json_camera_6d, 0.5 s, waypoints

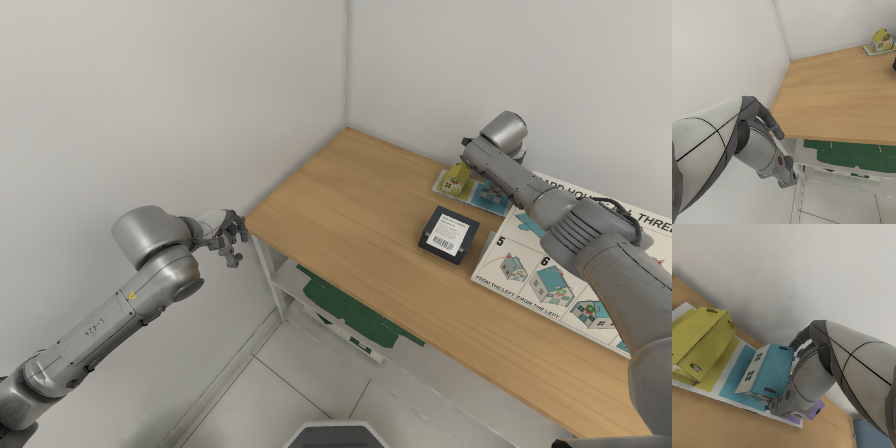R 485 -131 901, 20 74 65, 64 -60 48, 47, tips 12 8 133, 17 93 132, 7 48 70, -11 45 63. L -205 55 673, 26 60 75, -4 79 -62, 17, tips 16 -28 123, 17 -74 123, 7 -47 80, -11 -43 72. Base. Head -1 51. Camera 1517, 0 -62 -78
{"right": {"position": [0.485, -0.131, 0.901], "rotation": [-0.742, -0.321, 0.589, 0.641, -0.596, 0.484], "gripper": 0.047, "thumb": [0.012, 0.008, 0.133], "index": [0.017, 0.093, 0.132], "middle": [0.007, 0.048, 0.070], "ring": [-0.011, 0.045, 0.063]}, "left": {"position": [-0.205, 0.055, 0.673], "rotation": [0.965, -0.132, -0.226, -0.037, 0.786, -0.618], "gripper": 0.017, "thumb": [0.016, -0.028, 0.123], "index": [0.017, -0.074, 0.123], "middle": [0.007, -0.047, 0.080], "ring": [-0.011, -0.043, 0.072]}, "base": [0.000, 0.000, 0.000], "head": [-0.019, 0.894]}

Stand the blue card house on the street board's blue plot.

{"right": {"position": [0.486, -0.115, 0.925], "rotation": [-0.742, -0.323, 0.587, 0.641, -0.599, 0.480], "gripper": 0.032, "thumb": [0.010, 0.015, 0.133], "index": [0.017, 0.085, 0.132], "middle": [0.007, 0.048, 0.071], "ring": [-0.011, 0.045, 0.063]}, "left": {"position": [-0.205, 0.056, 0.673], "rotation": [0.965, -0.133, -0.228, -0.037, 0.785, -0.618], "gripper": 0.017, "thumb": [0.016, -0.028, 0.123], "index": [0.018, -0.075, 0.124], "middle": [0.007, -0.047, 0.081], "ring": [-0.011, -0.043, 0.071]}, "base": [0.000, 0.000, 0.000], "head": [-0.019, 0.894]}
